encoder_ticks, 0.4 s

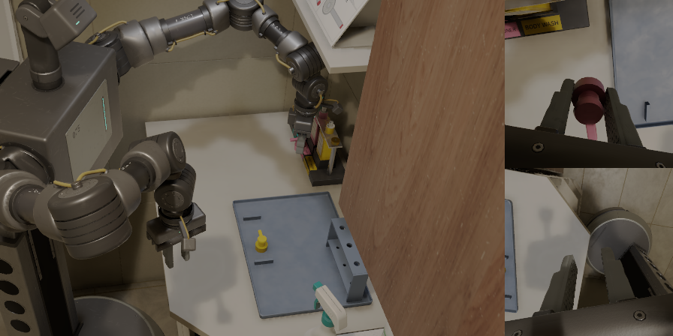R joints 127 32 -109 132 -70 24 52, 400 -204 275, 0 0 -100, -68 -73 0, 28. L joints 108 39 -120 85 -73 16 137, 578 368 165, 0 0 -100, 4 -100 0, 32. Torso joints 776. Base. Camera 686 -1036 1327, -13 73 -67, 97 22 6
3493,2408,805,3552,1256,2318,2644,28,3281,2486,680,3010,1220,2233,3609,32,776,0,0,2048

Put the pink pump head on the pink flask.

3494,2409,805,3551,1255,2320,2642,28,3317,2485,593,2753,1178,2341,3440,0,775,0,0,2048
